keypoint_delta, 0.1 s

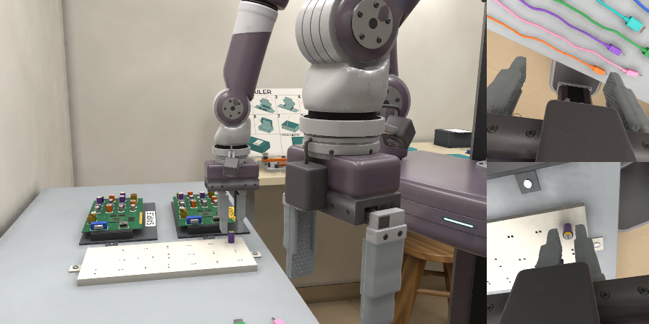R -21 284 832, 0 100 0, 98 0 21, 19. L 83 187 385, 0 100 0, -48 0 88, 94. Base. Camera 319, 0 19 98, 100 0 0

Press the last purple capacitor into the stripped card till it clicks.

R499512500501500500501500500 L500500500 B500500500
